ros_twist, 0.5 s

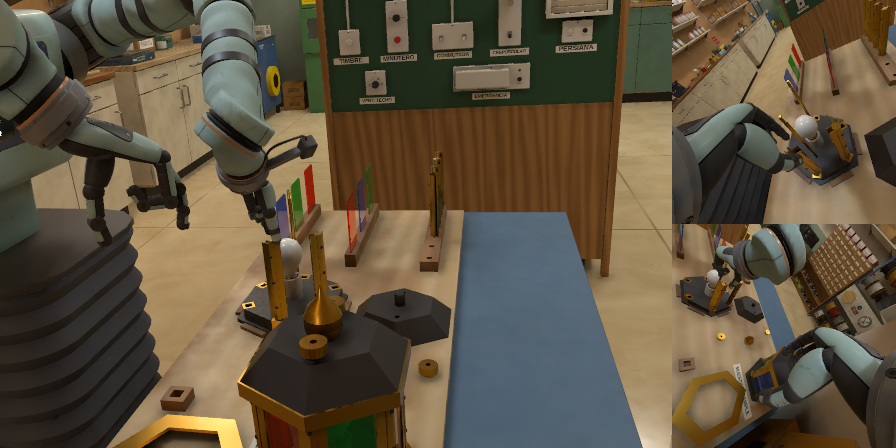R 410 -251 289, 0 0 -100, 80 60 0, 40, tips 13 3 104, 13 75 105, 5 37 62. L 429 33 172, 19 13 -97, 57 -82 0, 15, tips 12 -20 105, 12 -59 106, 6 -37 62. Base. Camera 731 -760 491, -24 91 -35, 97 22 -8

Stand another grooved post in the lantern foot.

right_twist: {linear: {x: -0.001, y: -0.001, z: 0.000}, angular: {x: 0.00, y: 0.00, z: 0.00}}
right_gripper: {position: 0.040}
right_thumb: {thumb_x: 0.000, thumb_y: 0.000, thumb_z: 0.000}
right_index: {index_x: 0.000, index_y: 0.000, index_z: 0.000}
right_middle: {middle_x: 0.000, middle_y: 0.000, middle_z: 0.000}
left_twist: {linear: {x: 0.041, y: 0.069, z: 0.096}, angular: {x: -0.03, y: 0.05, z: -0.35}}
left_gripper: {position: 0.016}
left_thumb: {thumb_x: 0.000, thumb_y: 0.000, thumb_z: 0.000}
left_index: {index_x: 0.000, index_y: 0.000, index_z: 0.000}
left_middle: {middle_x: 0.000, middle_y: 0.000, middle_z: 0.000}
cmd_vel: {linear: {x: 0.000, y: 0.000}, angular: {z: 0.000}}
